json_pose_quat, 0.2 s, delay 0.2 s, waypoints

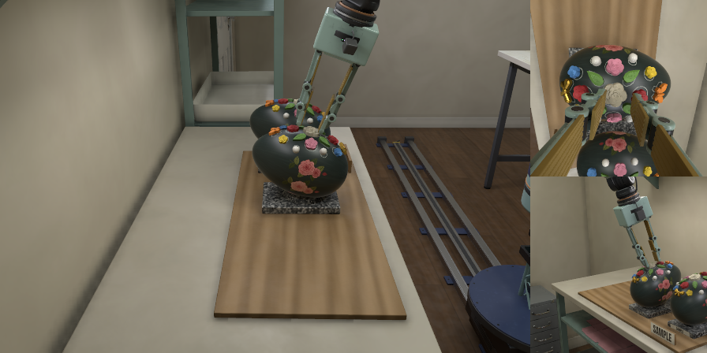R 892 345 1094, 30 -11 -95, 94 -10 32, 42. Base. Camera 966 1412 1446, 3 -90 -43, -100 -3 -1
{"arm": {"position": [0.892, 0.345, 1.094], "rotation": [0.143, 0.737, 0.656, 0.080], "gripper": 0.042}, "base": [0.000, 0.000, 0.000]}

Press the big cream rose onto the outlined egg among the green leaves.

{"arm": {"position": [0.892, 0.345, 1.096], "rotation": [0.137, 0.738, 0.656, 0.075]}, "base": [0.000, 0.001, 0.000]}
